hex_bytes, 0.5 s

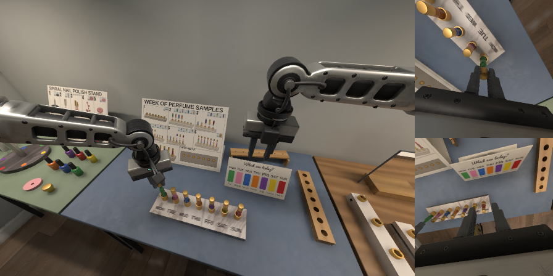R 145 288 270, 0 100 0, 97 0 -23, 32. L -164 415 258, 0 100 0, -93 0 -37, 15. Base. Camera 548, 0 64 77, 100 0 0

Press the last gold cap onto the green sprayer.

800800800800800800B4C8017FB95C800800800FF6800800800
